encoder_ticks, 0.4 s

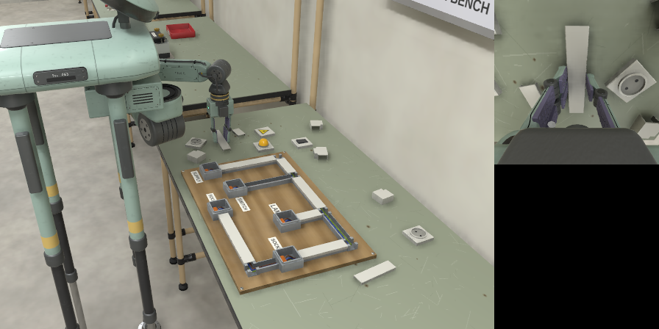R joints -110 96 77 142 -104 -94 55, 456 181 20, 0 0 -100, -100 -3 0, 29. Torso joints 611. Base. Camera 50 -1383 876, 26 81 -52, 95 -31 0
800,3137,2920,3659,863,980,2679,29,611,0,0,2048

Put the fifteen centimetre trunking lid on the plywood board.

831,3177,2873,3651,803,981,2591,19,612,0,0,2048
